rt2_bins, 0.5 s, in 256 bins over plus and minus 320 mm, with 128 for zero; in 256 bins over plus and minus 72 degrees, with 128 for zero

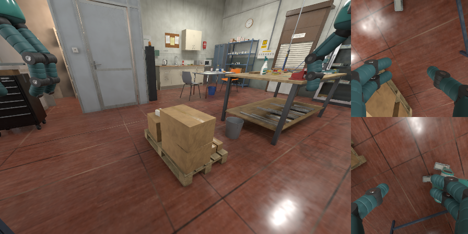R 416 -285 1015, 0 0 -100, -99 -14 0, 63, tips 0 -41 146, 12 40 146, -12 39 147. L 418 268 1016, 0 -1 -100, -6 100 -1, 54, tips 0 36 146, 12 -35 146, -12 -35 146. Base. Head 0 24. Camera 199 0 1056, 91 0 -40, 0 -100 0

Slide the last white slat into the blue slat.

0 128 128 128 128 128 128 126 128 128 128 128 128 128 128 128 128 128 128 128 128 128 128 146 128 128 128 128 128 128 128 128 128 184 128 141 128 128
